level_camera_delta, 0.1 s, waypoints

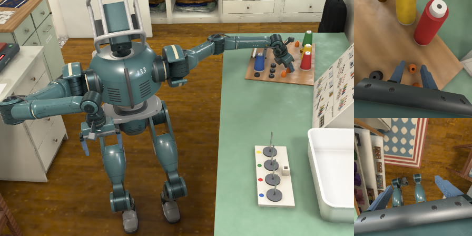R -335 958 1023, 0 100 0, -97 0 -23, 110. L 518 1133 1760, 45 87 20, 40 0 -92, 41. Base. Camera 1168, -4 63 77, 100 7 0

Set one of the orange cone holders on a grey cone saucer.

R500500500 L500509500501500500500 B499500500
